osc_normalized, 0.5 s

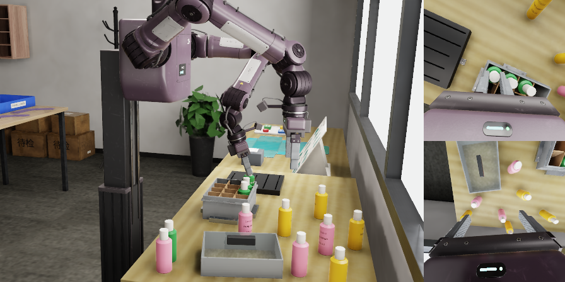R 542 -300 294, 0 0 -100, -19 98 0, 110. L 364 78 136, 33 11 -94, 33 -94 0, 23. Base. Camera 621 -1544 624, -23 95 -23, 97 24 2

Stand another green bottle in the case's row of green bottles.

[0.000, 0.000, 0.000, 0.000, 0.000, 0.000, -1.00, -0.002, 0.004, -0.122, 0.005, 0.001, 0.001, 0.37, 0.000, 0.000, 0.000]
